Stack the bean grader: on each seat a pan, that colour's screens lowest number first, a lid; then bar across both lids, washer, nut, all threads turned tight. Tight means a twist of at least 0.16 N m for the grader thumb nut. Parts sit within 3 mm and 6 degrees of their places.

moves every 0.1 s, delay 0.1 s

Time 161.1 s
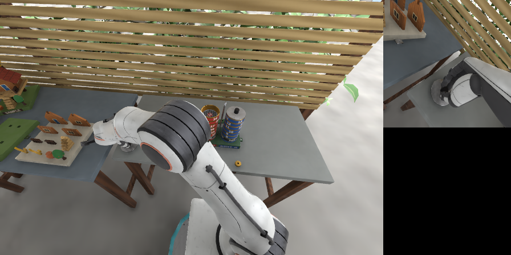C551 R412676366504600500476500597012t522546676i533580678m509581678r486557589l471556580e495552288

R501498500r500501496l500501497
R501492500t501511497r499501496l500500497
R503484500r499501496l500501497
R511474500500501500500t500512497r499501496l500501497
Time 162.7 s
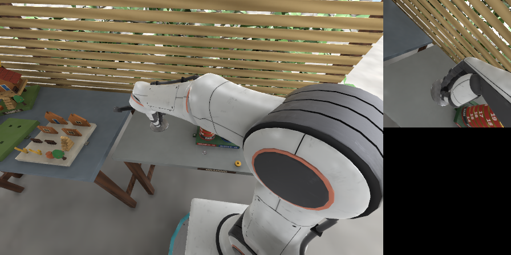C551 R462637373502600500492500600011t522547676i533579678m509581678r485561580l469559572e531532270

R548475506500504498500
R548475506500505499500
R549474506500505499500
R549475506500505499500
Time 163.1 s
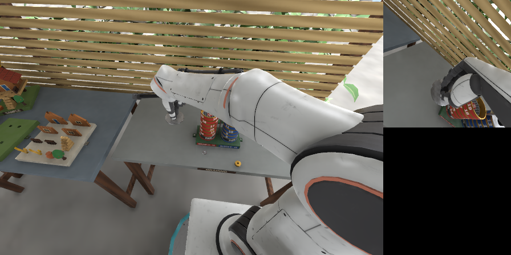C551 R483626376502600500499500600011t522547676i533579678m509581678r485561580l469559572e540530261

R549476506500504499500
R550478506500504499500
R550480506500505499500
R550484506500505498500
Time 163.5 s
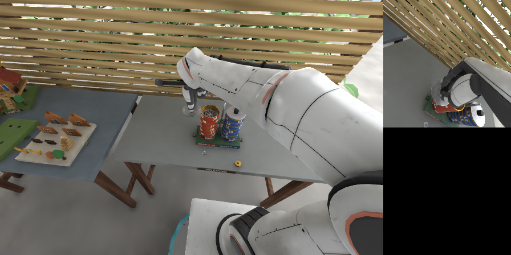C551 R504617379502600500505500600011t522547676i533579678m509581678r485561580l469559572e545529253

R546491506500504498500
R537502505500504499500
R525510503
R513513501500501499500
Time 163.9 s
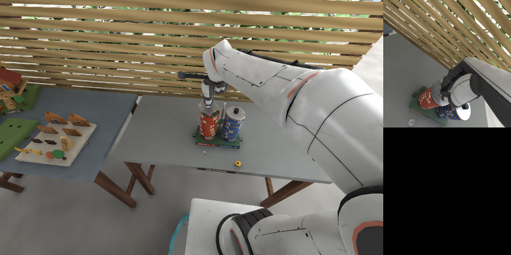C551 R522615381502600499511500599011t522547676i533579678m509581678r485561580l469559572e545530249

R505512500
R501507500
hold
hold
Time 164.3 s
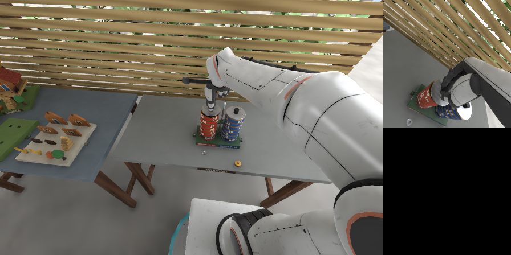C551 R524619381503600499511500599011t522547676i533579678m509581678r485561580l469559572e545530250

hold
R499504501
R499508503
R499509502
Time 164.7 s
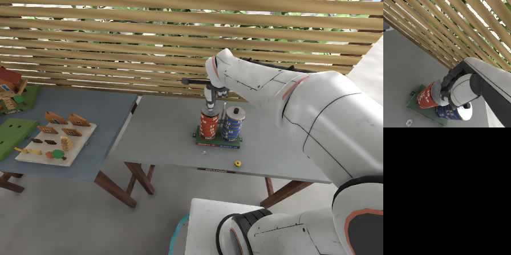C551 R523620382504600499511500599011t522547676i533579678m509581678r485561580l469559572e545530250

R500506501
hold
hold
hold
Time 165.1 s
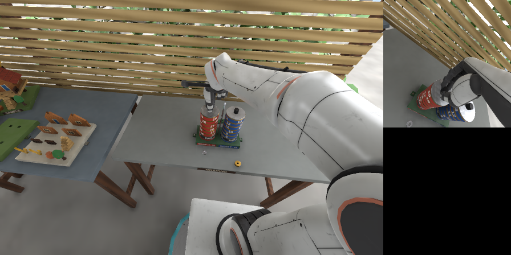C551 R523623382503600499511500599011t521547676i533579678m509581678r485561580l469559572e544530252

R502500499
R503499500
R502499500
hold
hold
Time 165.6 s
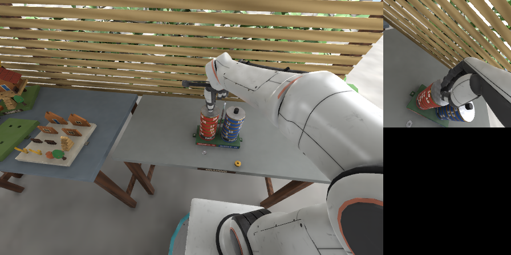C551 R524623383503600500511500599011t521547676i533579678m509581678r485561580l469559572e544530252

Rt501512497i499495498m499493497
R501499499t500504499i500498499m500498499
Rt500499500i500501500m500501500
R501495499t500499500i500502500
R500480500t500499500i500502500m500502500
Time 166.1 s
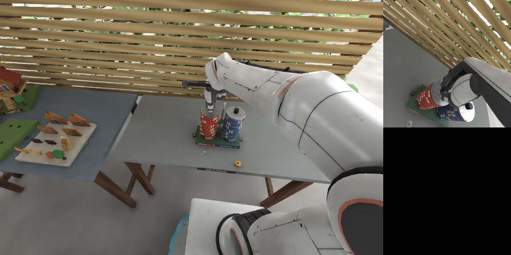C551 R524623382503600499511500599013t521546676i534579678m509582678r485561580l469559572e544530252

R500462500t500498500i500502500m500502500
R501450499t500495500i500507500m500507500r500499502l500499502
R501449498t500492500i500512500m500511500r500500505l500500504
R501467499t500495500i500511500r500499506l501498504
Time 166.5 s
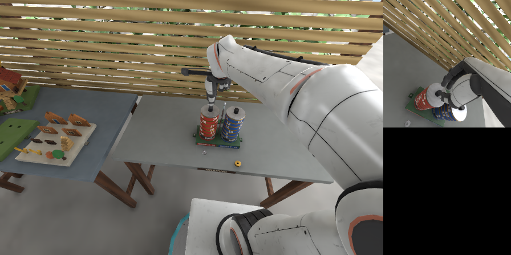C551 R524609383503600500511500599019t521543676i534583678m509585678r485561580l469559573e545530249

R500489500t500498500r500499504l501497508
Rr501495506l501498506
Rr500497506l500501504
Rr500499506l501500502
